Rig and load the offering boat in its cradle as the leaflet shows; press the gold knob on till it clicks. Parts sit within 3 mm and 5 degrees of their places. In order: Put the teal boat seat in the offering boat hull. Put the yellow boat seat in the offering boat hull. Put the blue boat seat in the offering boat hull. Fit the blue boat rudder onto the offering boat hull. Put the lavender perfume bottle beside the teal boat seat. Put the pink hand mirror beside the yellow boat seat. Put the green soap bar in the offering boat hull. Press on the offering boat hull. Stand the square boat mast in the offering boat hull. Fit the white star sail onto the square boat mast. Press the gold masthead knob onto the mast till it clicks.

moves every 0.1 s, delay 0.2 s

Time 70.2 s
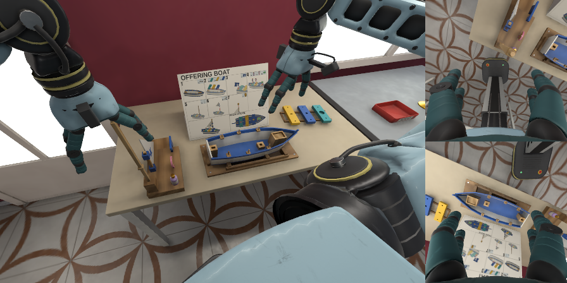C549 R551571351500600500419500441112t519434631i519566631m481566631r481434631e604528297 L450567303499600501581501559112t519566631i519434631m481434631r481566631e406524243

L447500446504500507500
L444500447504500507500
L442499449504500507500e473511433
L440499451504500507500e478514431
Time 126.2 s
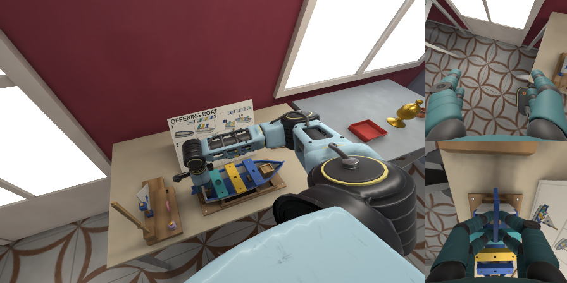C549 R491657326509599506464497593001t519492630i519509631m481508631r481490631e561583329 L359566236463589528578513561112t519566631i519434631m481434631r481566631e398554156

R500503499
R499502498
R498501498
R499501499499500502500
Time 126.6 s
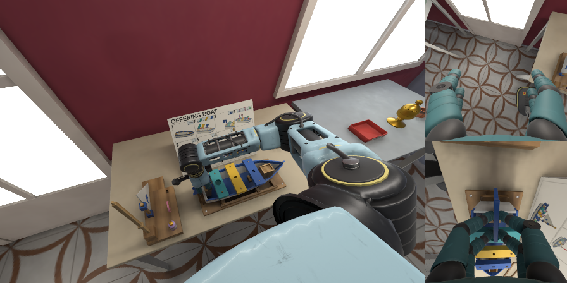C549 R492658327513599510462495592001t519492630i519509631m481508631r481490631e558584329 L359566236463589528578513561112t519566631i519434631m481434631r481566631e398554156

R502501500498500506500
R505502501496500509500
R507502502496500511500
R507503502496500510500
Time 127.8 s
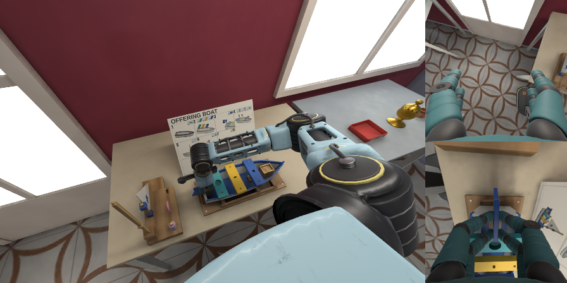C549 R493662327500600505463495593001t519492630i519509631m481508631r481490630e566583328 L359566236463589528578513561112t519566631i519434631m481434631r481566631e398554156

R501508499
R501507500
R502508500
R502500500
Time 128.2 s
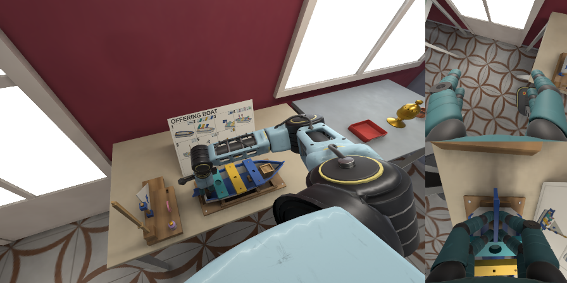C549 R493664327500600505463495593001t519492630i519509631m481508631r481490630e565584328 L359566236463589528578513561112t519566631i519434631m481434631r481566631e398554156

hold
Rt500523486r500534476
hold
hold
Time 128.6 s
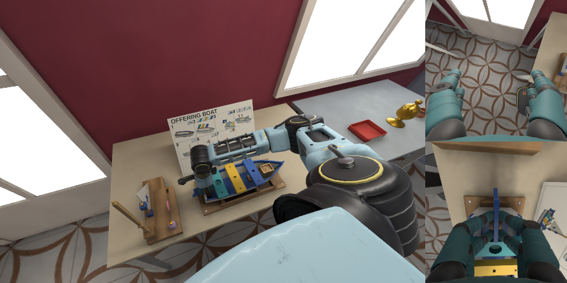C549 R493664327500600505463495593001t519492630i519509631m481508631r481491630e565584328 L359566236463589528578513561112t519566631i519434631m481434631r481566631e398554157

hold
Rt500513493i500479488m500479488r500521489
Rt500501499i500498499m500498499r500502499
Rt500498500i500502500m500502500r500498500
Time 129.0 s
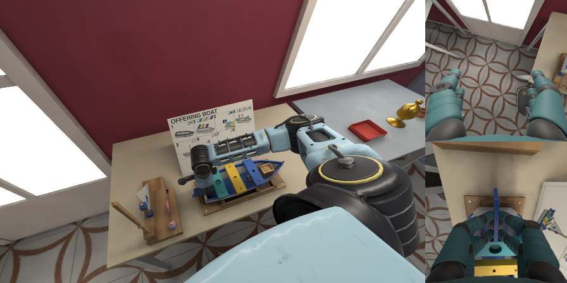C549 R493664327500600505463495593001t519492630i519509631m481508631r481491630e565584328 L359566236463589528578513561112t519566631i519434631m481434631r481566631e398554156

Rt500496500i500504500m500504500r500496500
Rt500494500i500506500m500507500r500494500
Rt500492501i500507500m500508500r500493500
Rt500495501i500504500m500505500r500496500
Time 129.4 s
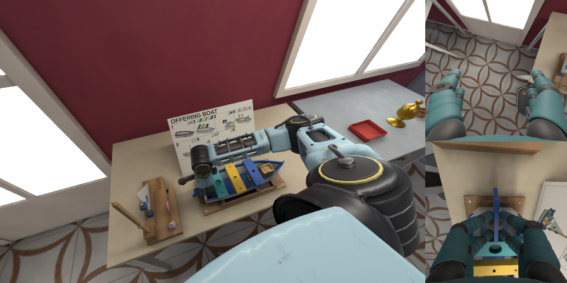C549 R493664327500600505463495593008t519488630i519512631m481511631r481487630e565584328 L359566236463589528578513561112t519566631i519434631m481434631r481566631e398554156

hold
R501493500
R501480500
R498465496500501501500t500497500i500504500m500504500r500496500
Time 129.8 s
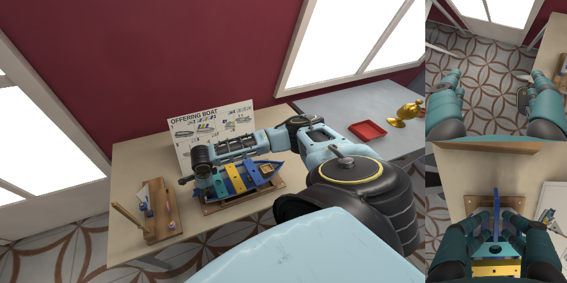C549 R493664327500600505463495593019t519482631i519517631m481517631r481483631e565584327 L359566236463589528578513561112t519566631i519434631m481434631r481566631e398554156

R493454488499505501500
R484454476498510502500t500497500
R473462461497514502500
R463475449497517502500e462513503
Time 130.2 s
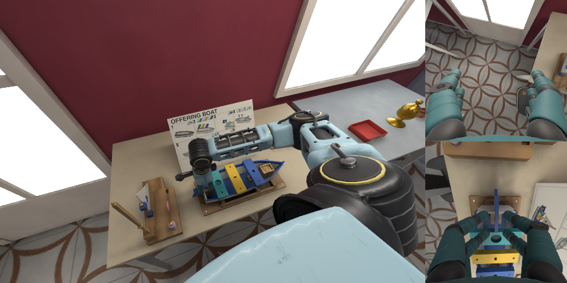C549 R491653325499600505466495594024t519480631i519520631m481520631r481480631e566581328 L359566236463589528578513561112t519566631i519434631m481434631r481566631e398554156

R457488443497519501500
R456500442498520500500
R458513444498520499500
R465522451498518499500
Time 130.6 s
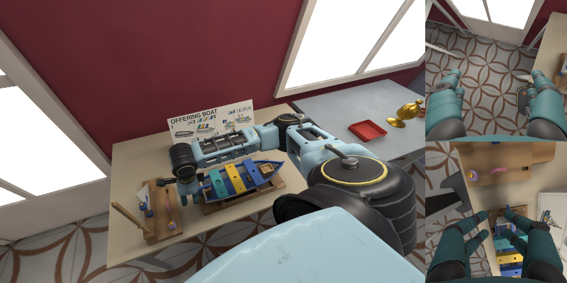C549 R479645310498600502484498599026t519479631i519521631m481521631r481479631e556585329 L359566236463589528578513561112t519566631i519434631m481434631r481566631e398554156

R476527463499514499500
R487528476499510500500
R495525487
R499519495
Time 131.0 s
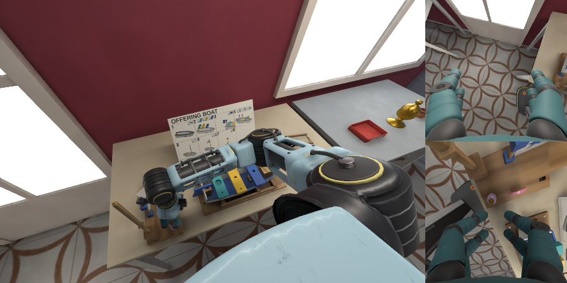C549 R469652295501600501503499600026t519479631i519521631m481521631r481479631e540594324 L360566236463589528578513561112t519566631i519434631m481434631r481566631e399554156

hold
hold
R501502500
hold
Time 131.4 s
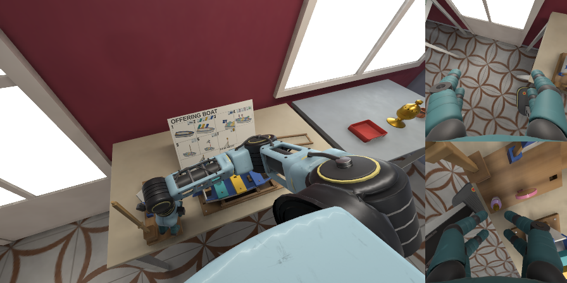C549 R467658293500600500507500600026t519479631i519521631m481521631r481479631e538597321 L360566236463589528578513561112t519566631i519434631m481434631r481566631e398554156

hold
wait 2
R502508500
R502516501500500499500e498502498
R502523501e497503497
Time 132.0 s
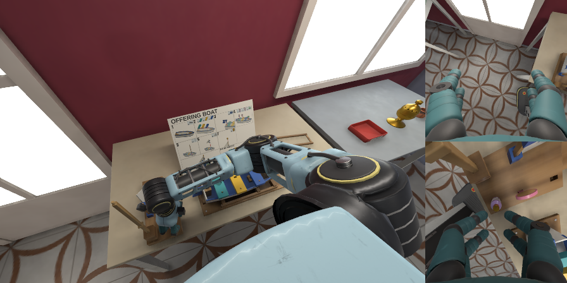C549 R467658293500600500507500600026t519479631i519521631m481521631r481479631e538597321 L359566236463589528578513561112t519566631i519434631m481434631r481566631e398554156

R502524501
R502521500
R502515499
R501509499
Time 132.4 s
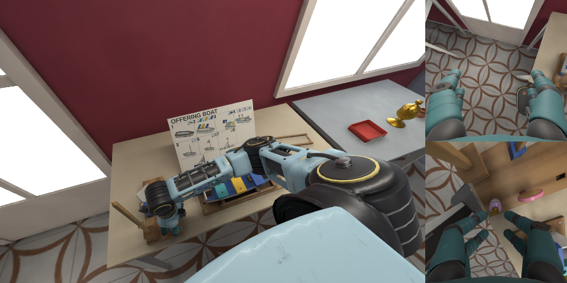C549 R467665293501600500507500600026t519479631i519521631m481521631r481479631e538598320 L359566236463589528578513561112t519566631i519434631m481434631r481566631e398554156

hold
hold
Rt500505500i500495500m500495500r500504500
hold
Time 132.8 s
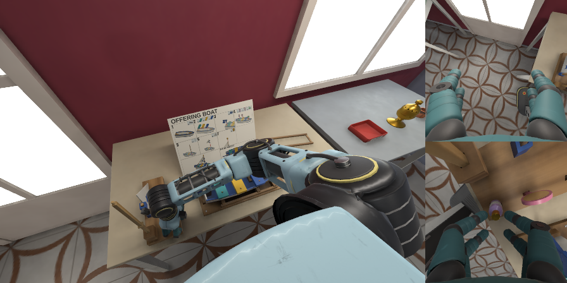C549 R467669293501600500507500600026t519479631i519521631m481521631r481479631e537599319 L360566236463589528578513561112t519566631i519434631m481434631r481566631e398554156

Rt500505500i500495500m500495500
Rt500505500i500495500m500495500r500504500
Rt500505500i500495500m500495500r500504500
Rt500505500i500495500m500495500
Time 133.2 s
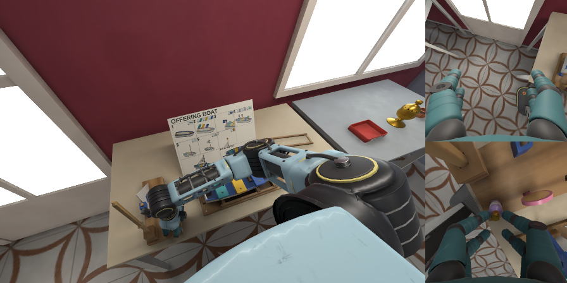C549 R467669293501600500507500600017t519484631i519517631m481517631r481482631e538599319 L359566236463589528578513561112t519566631i519434631m481434631r481566631e398554156

Rt499500500i500499500m500495500r500504500
Rt500499500m500495500r500504501
Rm500495500
Ri500500499m500495500r500504500
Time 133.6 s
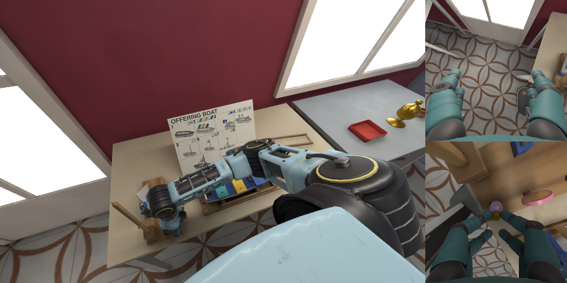C549 R467669293501600500507500600011t519487631i519514632m481512631r481486631e538599319 L359566236463589528578513561112t519566631i519434631m481434631r481566631e398554156

Rm500495500r500505500
Rr500506500
Rr500505500
Rt500506498i500493498m500493497r500507497
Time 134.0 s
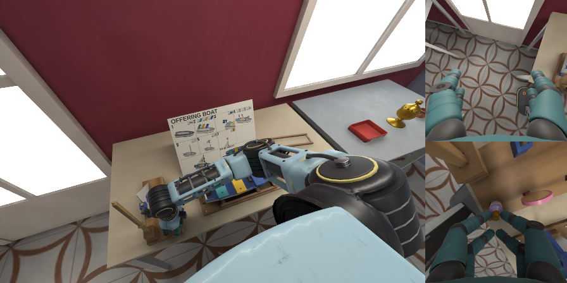C549 R467669293501600500507500600013t519486631i519515631m481506631r481490631e538599319 L359566236463589528578513561112t519566631i519434631m481434631r481566631e398554156

Rt500516493i500478490m500478487r500521488
Rt500524487i500466480m500467475r500532476
R502497500t500524486i500464476m500465472r500534473
R502487500r500534474
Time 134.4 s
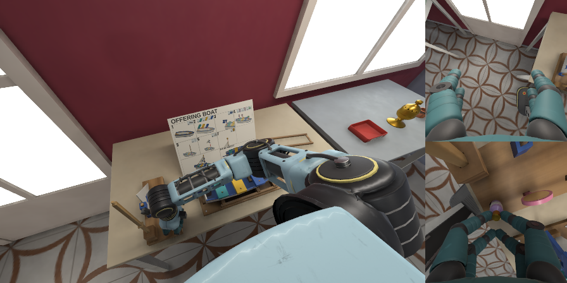C549 R467669293501600500507500600009t519488631i519513631m481505631r481493631e538599319 L359566236463589528578513561112t519566631i519434631m481434631r481566631e398554156

R503474502
R511461508501497500500t500522488
R522453516502494500500
R534454525502491499500
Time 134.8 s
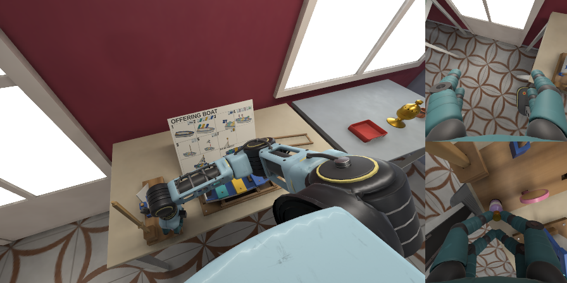C549 R468665293501600500507500600007t519490630i519513630m481504631r481494630e538599320 L360566236463589528578513561112t519566631i519434631m481434631r481566631e398554156

R542457532502490499500e541469522
R548463538501489499500
R551467541501488499500
R553473544501488498500
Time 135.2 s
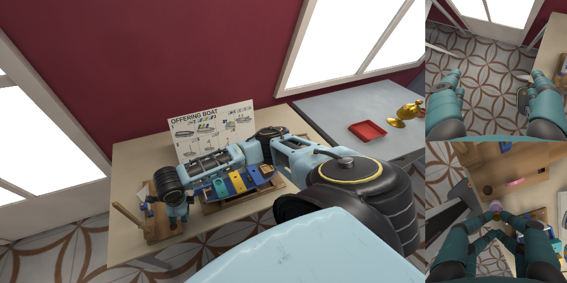C549 R476651300501600502498498600007t519490630i519513630m481504631r481494630e548592326 L360566236463589528578513561112t519566631i519434631m481434631r481566631e399554156

R553478545500488499500
R553484548499488499500
R553488549499488499500
R550496548499488500500
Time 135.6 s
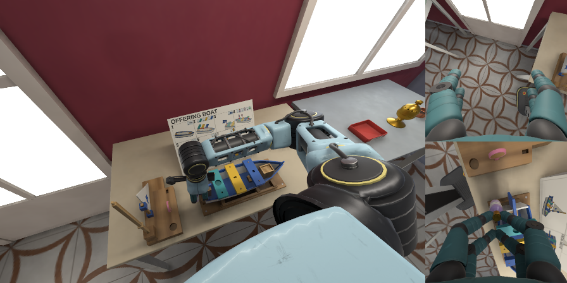C549 R492642314501600503485497599007t519490630i519513630m481504631r481494630e566580329 L359566235463589528578513561112t519566631i519434631m481434631r481566631e398554156

R544504544499489500500
R532514532499491500500
R519521520499494500500
R509523509
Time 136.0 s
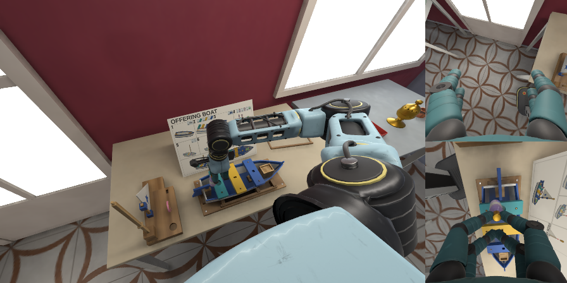C549 R508640329500600502472499596007t519490630i519513630m481504631r481494630e582570325 L359566236463589528578513561112t519566631i519434631m481434631r481566631e398554156

R504519503
R502512500500499500500
R501506499
hold
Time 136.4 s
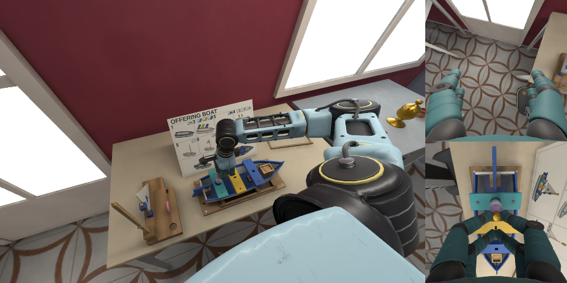C549 R512647334501600500467500594007t519490630i519513630m481504631r481494630e585570324 L359566236463589528578513561112t519566631i519434631m481434631r481566631e398554156

hold
Ri500464475
R501500500
hold
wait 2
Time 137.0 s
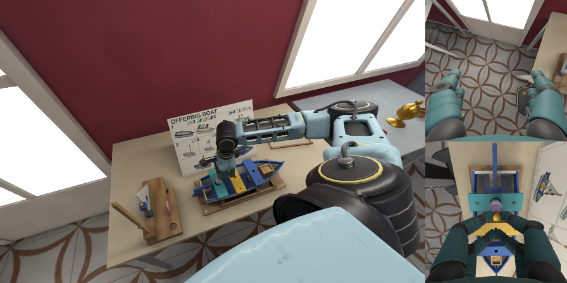C549 R512648334500600500467500594007t519490630i519513630m481504631r481494630e584570324 L359566236463589528578513561112t519566631i519434631m481434631r481566631e398554156

R502501499500500504500
R504502499499500510500
R506503499498500514500
R507503500498500514500
R506503500499500512500
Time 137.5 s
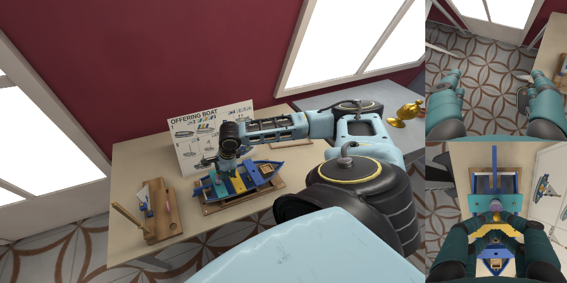C549 R513649334495600500467499594007t519490630i519513630m481504631r481494630e586569323 L359566236463589528578513561112t519566631i519434631m481434631r481566631e398554156

R504504500
R502504500
R502503500
R503502500
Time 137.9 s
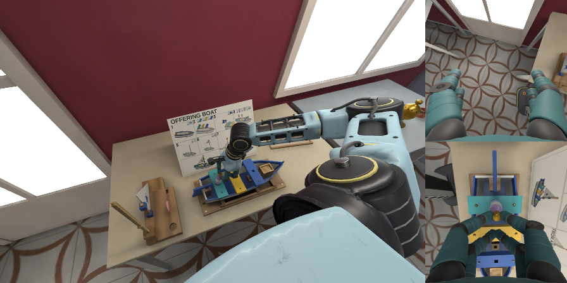C549 R514650335483598498467496594007t519490630i519513630m481504631r481494630e591565320 L359566236463589528578513561112t519566631i519434631m481434631r481566631e398554156

R504501500
R503501499501500498500
R499501498502500494500
R495500497503500491500t500521489i500464474
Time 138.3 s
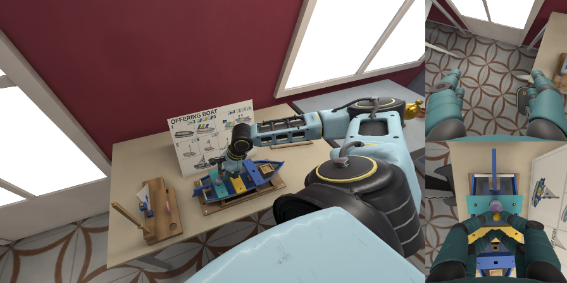C549 R515651335482598498467496594007t519490630i519513630m481504631r481494630e592565319 L359566236463589528578513561112t519566631i519434631m481434631r481566631e398554156

R493500497504501489500
R492500497504500489500
R494501497504500491500
R496503498
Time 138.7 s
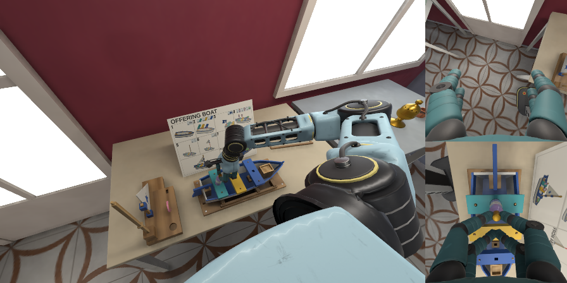C549 R513651334492600501467496594007t519489630i519512630m481504631r481494630e589568321 L359566236463589528578513561112t519566631i519434631m481434631r481566631e398554156

R499505498501500497500
R500507499
R501507499
R501507500
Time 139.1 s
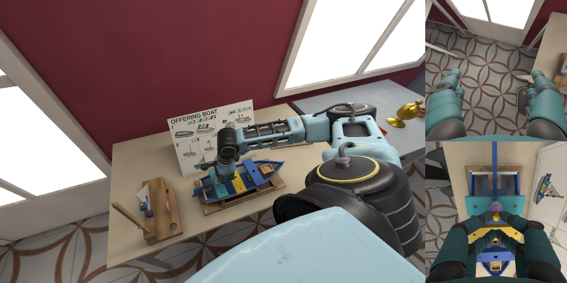C549 R512653334499600504466496594007t519489630i519512630m481504631r481494630e585572323 L359566236463589528578513561112t519566631i519434631m481434631r481566631e398554156

hold
R501499500
hold
hold
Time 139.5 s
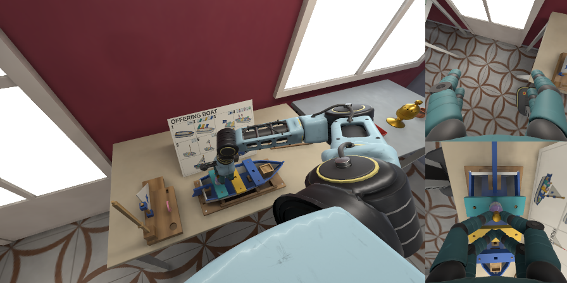C549 R512653334498600504466496594007t519489630i519512630m481504631r481494630e584572324 L359566236463589528578513561112t519566631i519434631m481434631r481566631e398554157

hold
hold
hold
R502500499t500514494i500476487m500477486r500522487
